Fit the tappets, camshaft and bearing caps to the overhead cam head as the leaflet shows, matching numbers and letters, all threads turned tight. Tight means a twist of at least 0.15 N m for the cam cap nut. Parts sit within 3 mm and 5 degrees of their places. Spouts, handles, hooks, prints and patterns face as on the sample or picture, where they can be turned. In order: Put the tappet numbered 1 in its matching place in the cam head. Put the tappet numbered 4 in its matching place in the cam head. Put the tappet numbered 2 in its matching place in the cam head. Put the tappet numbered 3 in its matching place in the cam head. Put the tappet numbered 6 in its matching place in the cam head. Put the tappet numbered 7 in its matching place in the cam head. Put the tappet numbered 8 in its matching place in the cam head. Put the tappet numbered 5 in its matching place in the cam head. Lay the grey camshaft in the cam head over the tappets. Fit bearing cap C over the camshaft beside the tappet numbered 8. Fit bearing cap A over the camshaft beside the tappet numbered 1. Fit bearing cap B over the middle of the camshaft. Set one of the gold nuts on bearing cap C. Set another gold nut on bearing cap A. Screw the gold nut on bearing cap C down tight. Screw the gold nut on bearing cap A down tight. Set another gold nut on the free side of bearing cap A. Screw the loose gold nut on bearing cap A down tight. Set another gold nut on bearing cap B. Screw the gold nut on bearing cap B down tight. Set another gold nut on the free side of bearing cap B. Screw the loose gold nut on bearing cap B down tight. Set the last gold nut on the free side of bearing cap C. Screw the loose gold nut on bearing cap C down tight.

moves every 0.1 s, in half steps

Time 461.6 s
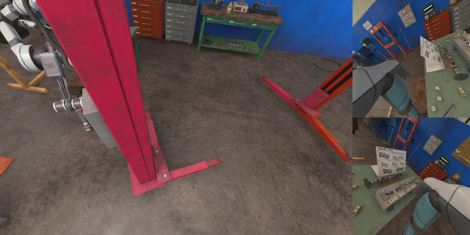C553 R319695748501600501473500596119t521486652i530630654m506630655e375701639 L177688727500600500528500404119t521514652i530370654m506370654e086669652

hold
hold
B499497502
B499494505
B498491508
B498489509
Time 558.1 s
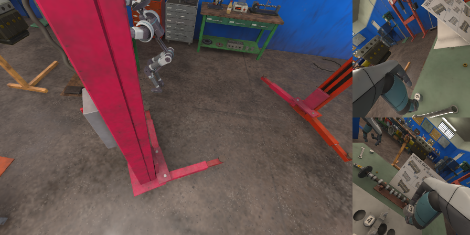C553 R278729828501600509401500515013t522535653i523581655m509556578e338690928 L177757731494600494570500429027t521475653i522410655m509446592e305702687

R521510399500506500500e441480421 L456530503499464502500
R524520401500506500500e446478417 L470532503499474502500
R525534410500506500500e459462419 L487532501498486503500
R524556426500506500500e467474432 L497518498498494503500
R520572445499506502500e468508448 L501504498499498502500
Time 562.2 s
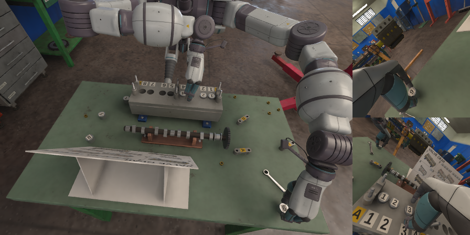C553 R520631387491600502478500402028t521526653i521594655m509554592e416569413 L597656277510599497539499592012t522465653i524419654m509446582e627583411

R500498500i500498500
R500488500i500497500
R498470499e495480506 L500498500i501511498m500499498
R487442497500496500500i500498500e483464517 L500488500
R471420494500494500500e467458527 L496474502500504500500
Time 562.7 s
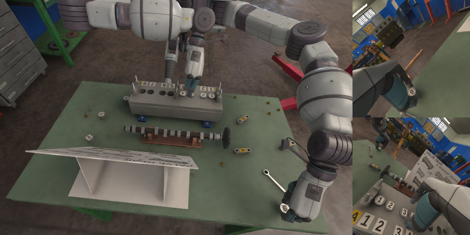C553 R518623386491600501480500402026t522526653i522591655m509554592e414565415 L597654277510599497539499592013t522465653i523419655m509445579e627582411

R446422489500494500500e441470537 L482460509500516500500
R426438486500494500500e423480546 L469452516500530500500
R411458486503494500500 L455462523502536501500
R404468488502494501500 L446470525502538501500
R401478494500494500500 L441480527502538501500
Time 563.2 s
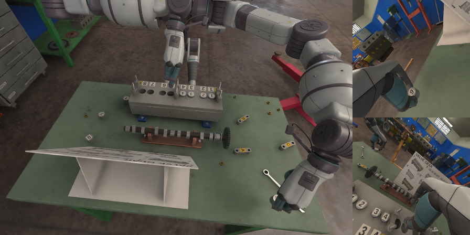C553 R496609383491600501486500401026t522526653i522591655m509554592e394562427 L586645282508599494563499577013t522465653i523419655m509445579e628582412

R402482499500494500500e408512567 L440484528502538501500
R400488505500496500500e412514572 L442486532502538501500
R400492511500494500500e416520576 L442486532500538500500
R399498518500494500500e417526582 L444486534500538500500
R401504522500494500500e420528587 L441486534502538501500
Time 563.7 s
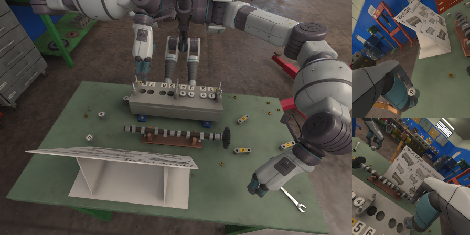C553 R470607386491600500491499400026t522526653i522591655m509554592e370567447 L571640290506599491586500551013t522465653i523419655m509445579e627583411

R403516529500494500500e426536589 L442486535502536501500
R408526533502494501500e432536592 L444490537503536500500
R417538535502494501500 L444486537503538500500
R427554535500494500500 L445488538502538501500e481498489
R439572530500494500500 L447486536502538501500
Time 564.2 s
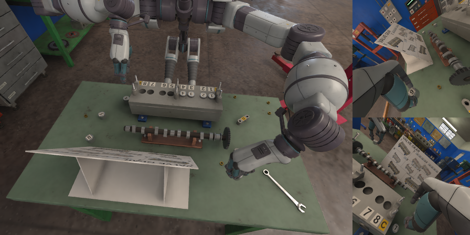C553 R447617395491600500497499400026t522526653i522591655m509554592e352578471 L556637300502599490598500519013t522465653i523419655m509445579e624584409

R453584526500496500500 L447484539503538500500
R469592519500496500500 L447488542503538500500
R481594510500494500500 L450488542502536501500
R491576505e492522522 L450488542502536501500e479494491
R496550505500498500500e494510513 L451486543503538500500
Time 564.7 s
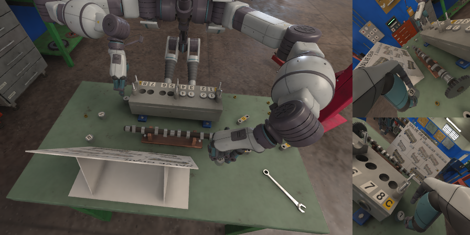C553 R441640398490600500501500400026t522526653i522591655m509554592e346589484 L541633311499599490599500484013t522465653i523419655m509445579e619584406

R499522502 L453484544501538498500
L452486546500538500500
L452488546503536500500
L455488545503536500500
L455486548503538500500e472494490
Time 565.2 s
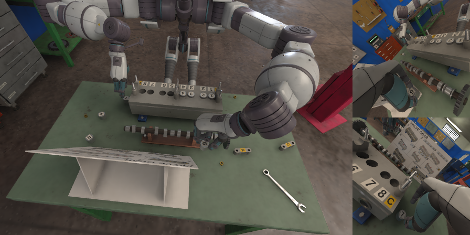C553 R441641398490600499501500400026t522526653i522591655m509554592e346589484 L529630324496600491587500451013t522465653i523419655m509445579e612583403

L456486550501538498500e472490490
L456484550500538500500e474490491
L458484551502536501500
L459486552503536500500
L459488552501538498500
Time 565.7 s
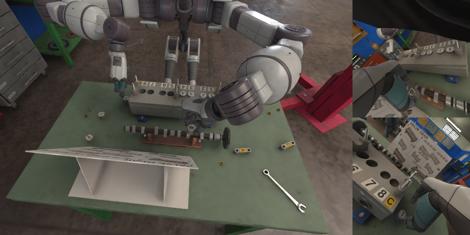C553 R441641398490600499501500400026t522526653i522591655m509554592e346589484 L517626337493600493565500424013t522465653i523419655m509445579e606581401

L459486552501538498500e469492490
L461486553503536500500e472490493
L463486555502536501500e471488491
Re499500502 L464486556500538500500
L466486557500538500500
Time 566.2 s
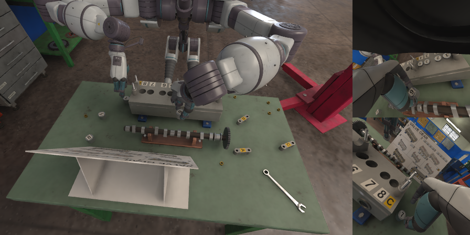C553 R441641398490600499501500400026t522526653i522591655m509554592e346589484 L507622352491600496535499406013t522465653i523419655m509445579e599579399

L466490557501538498500e472498493
L465482554501536498500e473486495
L468486557503536500500e471490494
L470486558503538500500e468490494
L470486558500538500500e468488494
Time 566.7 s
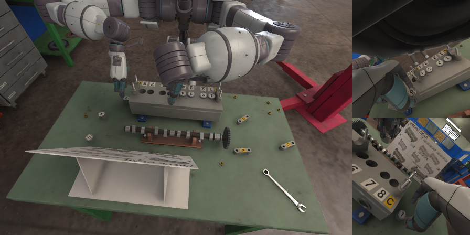C553 R441641398490600499501499400026t522526653i522591655m509554592e346589484 L498618368490600500501500400013t522465653i523419655m509445579e592577398

L470490561500536500500e473492495
L472494560501536498500e471500494
L472494560501538498500e468482497
L473504561501538498500e472470500
L477512556500536500500e473474501
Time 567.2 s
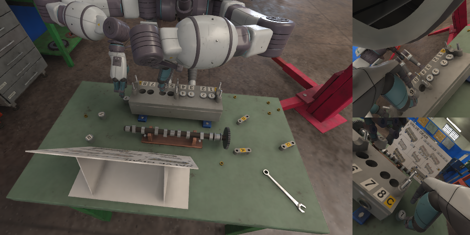C553 R441641398490600499501500400026t522526653i522591655m509554592e346589484 L491617384491600503466499406013t522465653i523419655m509445579e584573397

L480528549502534501500e476480501
L489538529503526500500e480480502
L494532513501518498500e484490500
R500500500 L499520504500508500500e491502498
hold
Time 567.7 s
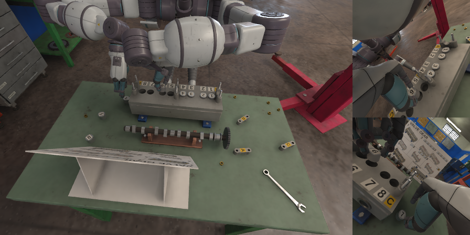C553 R441641398490600500501500400026t522526653i522591655m509554592e346589484 L489625390492600505450500413013t522465653i523419655m509445579e579569397

hold
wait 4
L500500500
hold
hold
R500522500 L500514500500504500500
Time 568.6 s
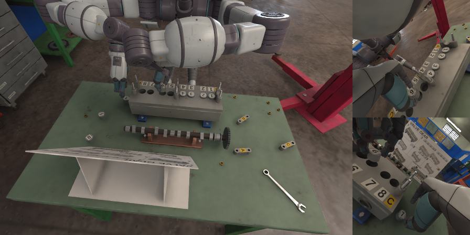C553 R441641398490600499501500400026t522526653i522591655m509554592e346589484 L489625390492600505451500413013t522465653i523419655m509445579e580570397

R500544500 L499528502500506500500
R498560499501500498500 L499526502
R498558499 L498512499
R499542502 L500508500
R500524503 L502510501e504500501
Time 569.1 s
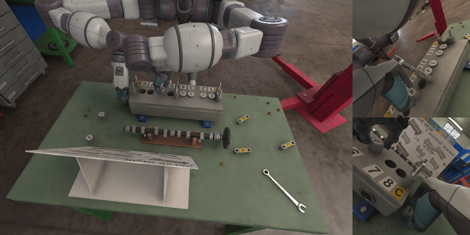C553 R440654398491600500501500400026t522526653i522591655m509554592e346594484 L488630390492600505448500414013t522465653i523419655m509445579e579573396

L502512501e504500501
R501502498 L500512500e498506499
L500510500e498504499
Re503496497
hold
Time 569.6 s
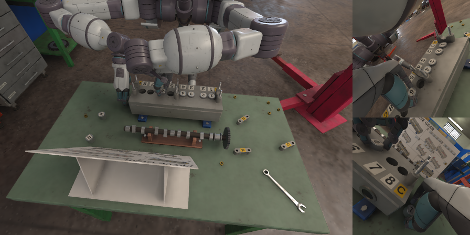C553 R441656398491600500501500400026t522526653i522591655m509554592e346595484 L489632390492600505448500414013t522465653i523419655m509445579e579573396

hold
hold
hold
Rt500502500i501496500 Lt501495499i501506499
Rt500506500i501493500 Lt500501500i500501500
Rt500509500i501490500 Li500499500
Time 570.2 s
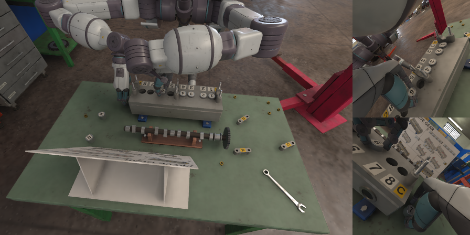C553 R441655398491600500501500400023t522528653i523587655m509554592e346594484 L489632390492600505448500414014t522466653i523419655m509445579e579573396

Rt500510500i501495500
Rt500503500i501495500 Lt500500499i500498500
Rt500499500 Lt500501500i500498500
Rt500503499i500492498m500500498 Lt500505500i499494500m500500501
Rt501509498i501489497m500499496 Lt500507500i499490499m500501507
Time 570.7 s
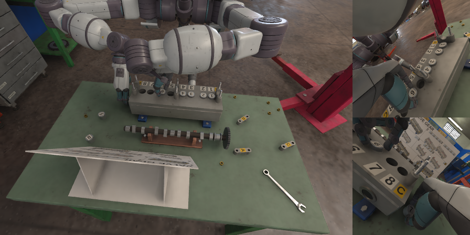C553 R441655398491600500501500400015t521532653i523581655m509554592e346594484 L489632390492600505448500414018t522469653i523416655m509445579e579573396

Rt501511497 Lt500505500i499490499
Rt501513497i501489497m500500496 Li499495500m500500507
Ri502489497m500500496 Li500500501m500500508
Rm500500496 Li500503500
Rm500500496 Li500503500
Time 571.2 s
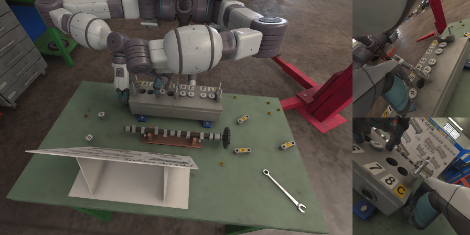C553 R441655398491600500501500400013t521533653i523580655m509554585e346594484 L489632390492600505448500414026t521474653i522409655m509446591e579573396

hold
Rm500500496 Lm499500501
hold
L500492500
Rm500501498 L500478500500498500500
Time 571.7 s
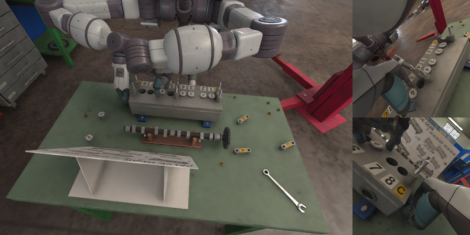C553 R441655398491600500501500400013t521533653i524580655m509554580e346594484 L489632390492600505448500414025t522474653i522410655m508446593e579573396

R500492500 L501468498500490500500
R500482500 L503466497500476500500
R501458498500502500500 L505468497500466500500e529482509
R503428497 L508470496502462501500e534480510
R505406497500504500500 L511470493502462501500e539480512
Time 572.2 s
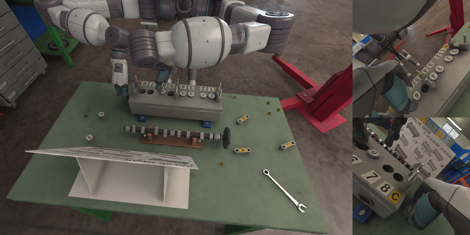C553 R441647398491600500500500400013t521533653i524580655m509555579e346591484 L489623389491600503469500405025t521474653i522410655m508446593e585569398

R508400496 L513472490500462500500
R512400492502504501500e512458473 L515472489499462502500e523494504
R519402487e517450464 L517476488500462503500e547492513
R528406482499504502500 L521480487500462503500e550488515
R539412478499504502500 L524478486500462500500e548486517
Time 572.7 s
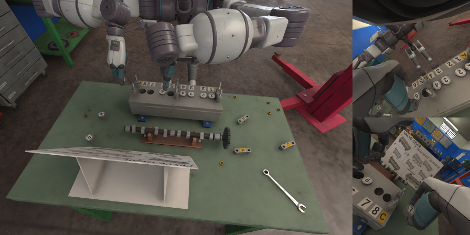C553 R445620395491600500497499400013t521533653i524580655m509555579e349580477 L493616386490600499504500400025t522474653i522410655m508446593e596565401

R556430476502504501500t502512497m500501500 L524484486500462500500e548492517
R573450472502504501500 L524484484502464501500e549488520
R586478478 L524488484502464501500
R593502488500504500500 L526488485499462502500
R582532498 L526488485499462502500
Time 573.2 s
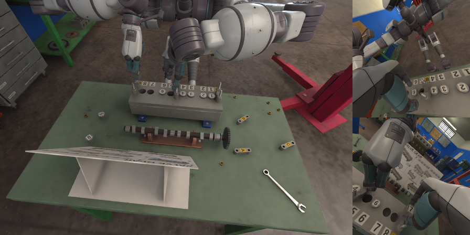C553 R464610390491600501494500400014t522534653i524580655m509556579e363571455 L500613382492600496538500408025t522474653i522410655m508446593e609563406

R563560503499504502500e542506444 L527488486500462500500e551490524
R536570504e525516464 L527490486500462500500e548486527
R516558503e508520484 L526490488499464502500e550488528
R503536503 L526492488500464503500
L527492489502464501500e549516522
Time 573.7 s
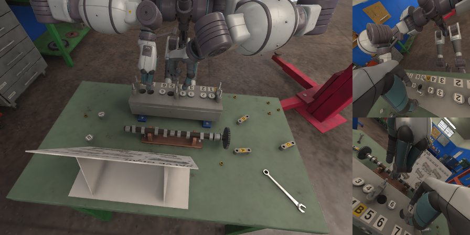C553 R474624390490599501492500400014t522534653i524580655m509556579e369574445 L507610378493600494568500426025t522474653i522410655m508446593e621560413

R500502500 L530494486500462500500e549520522
L530496486500462500500
L530496489500462500500
L529496490500462500500
L529494490499464502500e543490536
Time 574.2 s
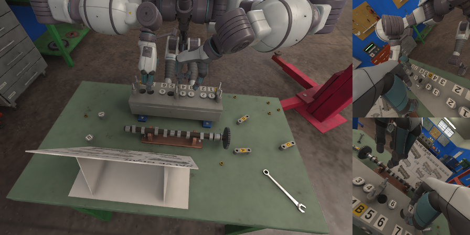C553 R474624390490600501492500400014t522534653i524580655m509556579e369574445 L515609375496600492589500455025t522474653i522410655m508446593e634562420

L529496490499464502500e540488536
R500500500 L532496490500462500500e539486538
L530496491500462500500e540502533
L530498491500464500500e540518528
L530500491500464500500e535508529
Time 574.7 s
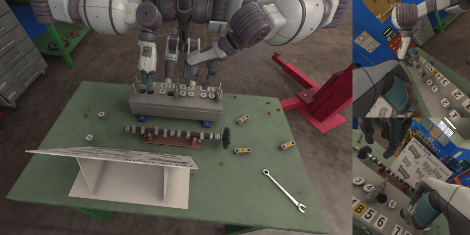C553 R474624390490600500492500400014t522534653i524580655m509556579e369574445 L523608372499600491599500488025t522474653i522410655m508446593e644562429

L530498491500462500500e534506531
L531496494498462499500e534514528
L531500494498464499500
L531500494499464502500e528514526
L532500496500462500500e526516524
